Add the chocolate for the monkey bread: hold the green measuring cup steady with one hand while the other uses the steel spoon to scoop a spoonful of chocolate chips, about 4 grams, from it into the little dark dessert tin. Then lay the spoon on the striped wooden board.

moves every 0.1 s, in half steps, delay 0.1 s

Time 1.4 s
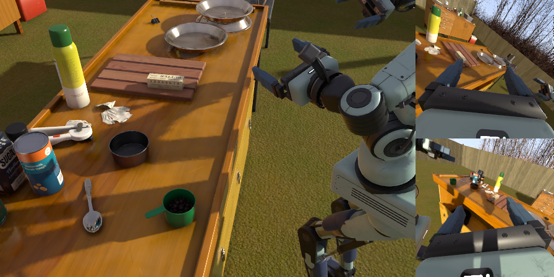C540 R605601510409507460461457581094e692555482 L536590419454507588581463545094e622552399

hold
R492504499 L495504497498498498500
R481510497502498498500 L491510491495498497500
R456522492503494493500 L479522481489494492500
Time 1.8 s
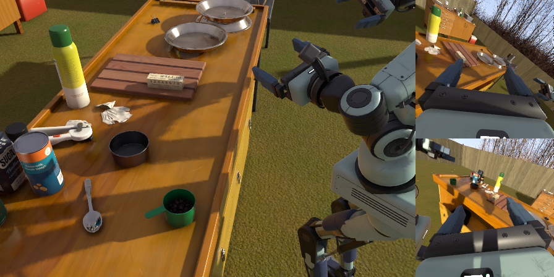C540 R605601510409507460461457581094e692555482 L536590419454507588581463546094e622552399

R430534488507490491500 L465536471482490486500
R402546482508486489500 L451550459475484481500
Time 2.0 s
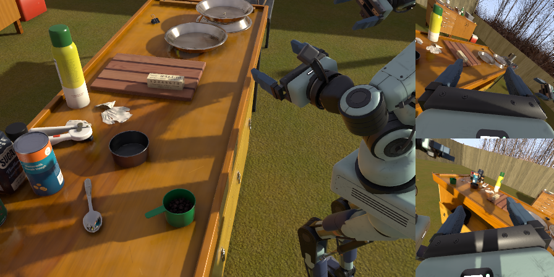C540 R601603510409509458459457580094e690555485 L535592417453511587580463548094e620552399

R385554476510484486500 L442560450470482476500
R374556468510484486500 L437566444468480474500
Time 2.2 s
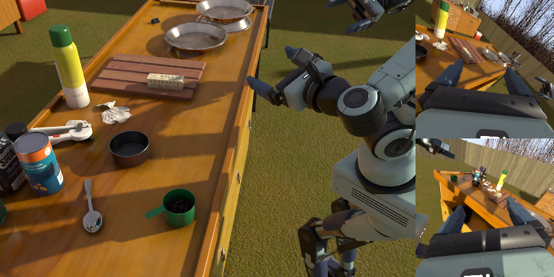C540 R594606508411512455455456578094e686557491 L531596414450519584576462553094e616551400

R371554458510484488500 L437568441466480473497
R371552448509486491500 L436568439466480473500
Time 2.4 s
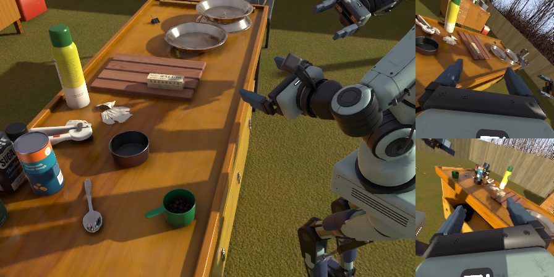C540 R584611506414517451449456574094e681558497 L526601410447530580570462560092e612550401

R372548440509486493500 L438568438466480473500
R375544431507486495500 L438568438466480473500
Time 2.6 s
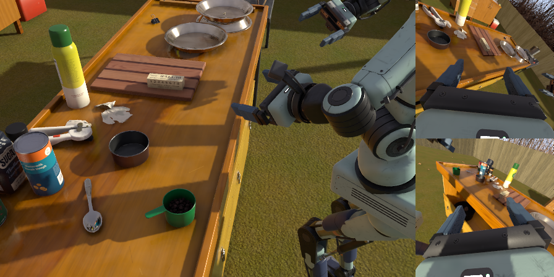C540 R574615502417520448445455571094e674561502 L521606405446541574564463567091e607550401

R378538425508486497500 L438568436466478475500
R381534416506488499500 L438568436466478475500
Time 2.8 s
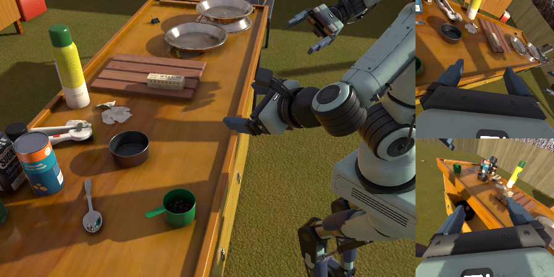C540 R564618497419523445442455568094e667563505 L516611400446551567557465574091e602550401

R384530410504490499500 L438566436464478475500
R389526401502490500500 L440566436464480473500
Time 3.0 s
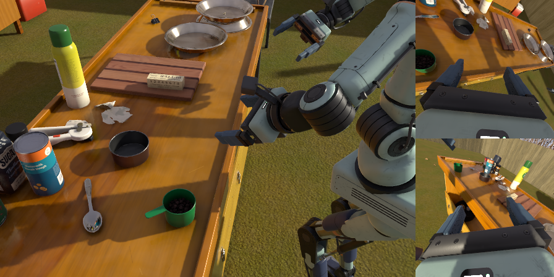C540 R555621490421524443439454565094e660566508 L511617395446561558551468580091e597550401

R392522397502492500500 L440566436464480473497
R397518392500492500500 L440566436466480473500
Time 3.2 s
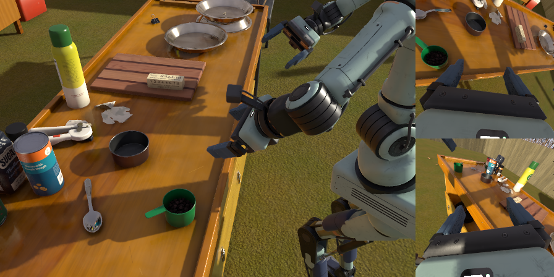C540 R547623483423524441437454563094e652569508 L507622390448570549544473586091e592551401

R401514387498494502500 L440564436466478475500
R406510384496494501500 L442564436466478475500
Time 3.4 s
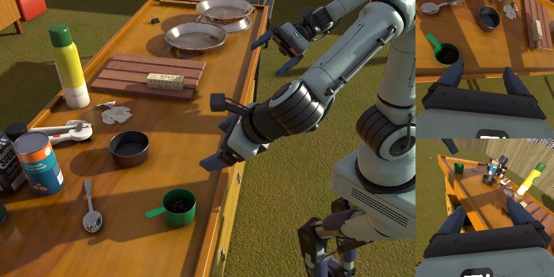C540 R537625472425524439436454561094e645572508 L501628384452579537536479591088e587552401

R410506380494496501500 L442562436466478475500
R418504381494498499500 L444560437466480475500
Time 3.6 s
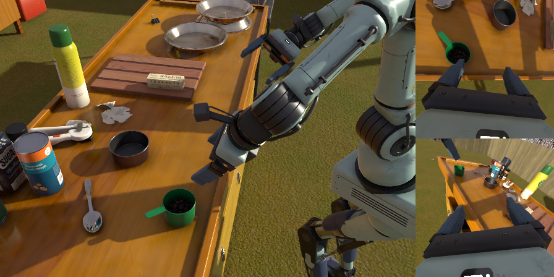C540 R531625466425523438435454561094e638575507 L498632380455584529531484594088e581554400

R426502383494500499500 L447556441468482476497
R439502402494500499500 L456546450473484482500
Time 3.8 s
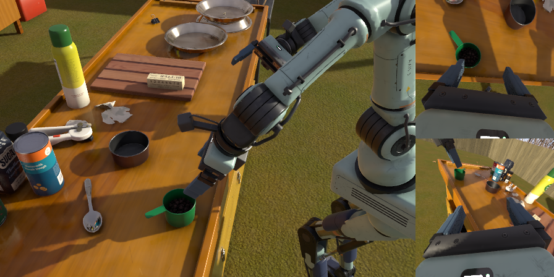C540 R525626456426522437434455561094e631577505 L493637376460589519525490596086e576556399

R457502425494500499500 L468534464480488487500
R473500453 L480520477487492492500
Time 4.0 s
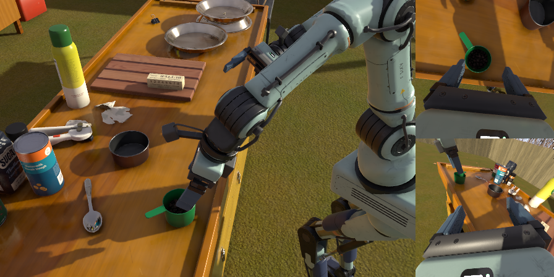C540 R519626447426521436434457562094e627579502 L489641371464593510519497598085e571558398

R487500478 L490510489
hold
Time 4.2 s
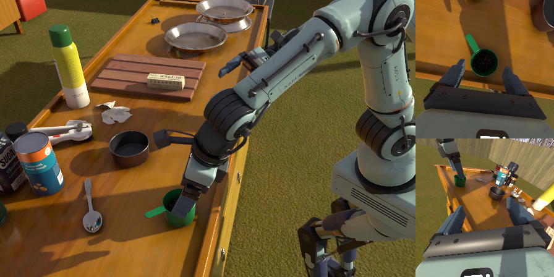C540 R518626445426521436434457562094e625580501 L488642370466594507518499598085e570558397

hold
hold
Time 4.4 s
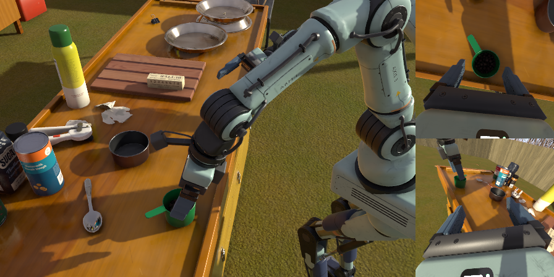C540 R517626444426521436434458562094e625580501 L488642369466594506518500598085e570558397

R495500491500500498500 L498506500
R491500477497500496500 L496512503
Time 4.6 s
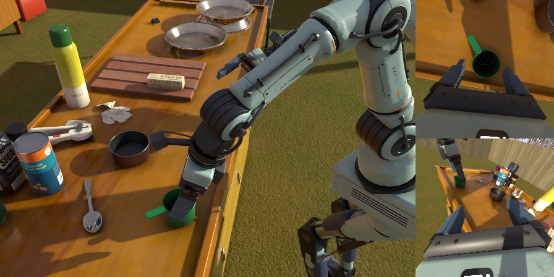C540 R517626444426521436434458562094e625580501 L488642369466594506518500598085e570559397

R479502451493502495500 L494524503
R469504430491502493500e461514465 L490534503
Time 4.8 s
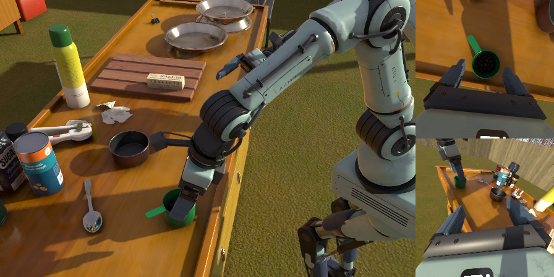C540 R516626441426521436434459563094e623581500 L487644370466594506518500598085e569559397

R462508407488504490500 L489542506
R458516395488504484500 L487544506500500500497
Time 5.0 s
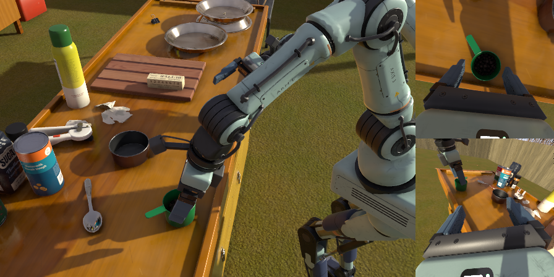C540 R513626435426521436433462564094e620582497 L487647370466594506518500598085e567560396

R461526386485506478500 L489538506
R467536386484506472500 L490528503500500500497
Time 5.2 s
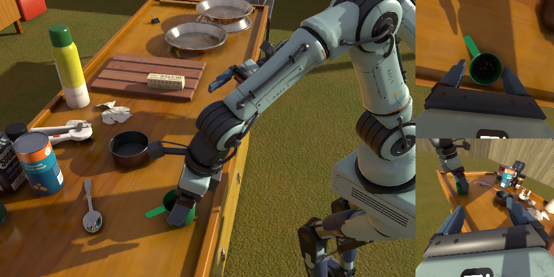C540 R510628426427522436432468567094e615584492 L486650370466594506518500598082e565561396

R473544385483506468500 L494516501
R477548386483508466500 L498508500500500500497
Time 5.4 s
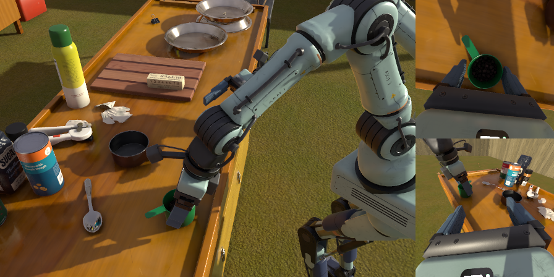C540 R508631417427525436431477569094e611587488 L485652371466594506518500598079e564561396

R478550390483508466500
R481548400485508468500 L500500500500500500497
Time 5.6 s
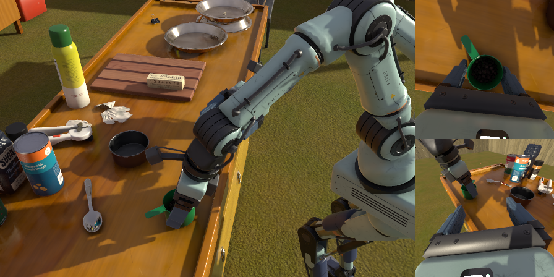C540 R506635408429529436431487571094e607590482 L485652371466594506518500598076e564561396

R484538421488506473500 L500500500
R490526445491504481500 L500500500500500500497
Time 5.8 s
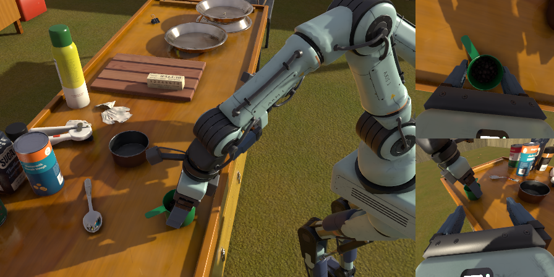C540 R505639401430533436431495573094e604594478 L485652371466594506518500598073e564561396

R494514471
R496506486 L500500500500500500497
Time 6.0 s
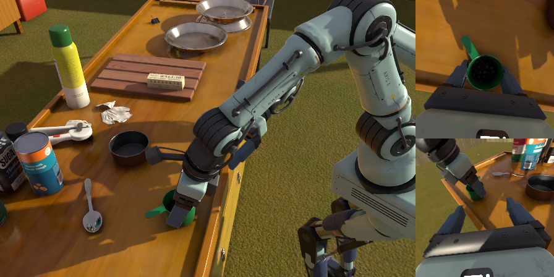C540 R504640398431534436432499573094e602596477 L485652371466594506518500598070e564562396

hold
L500500500500500500497
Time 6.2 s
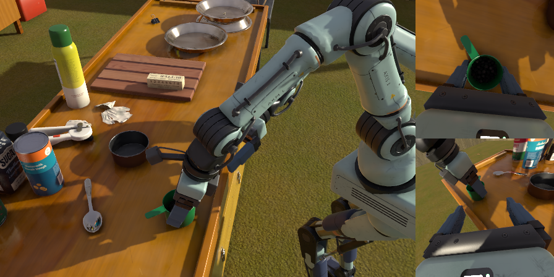C540 R504640397431534436432500573094e602597476 L485652371466594506518500598068e564562396

hold
hold
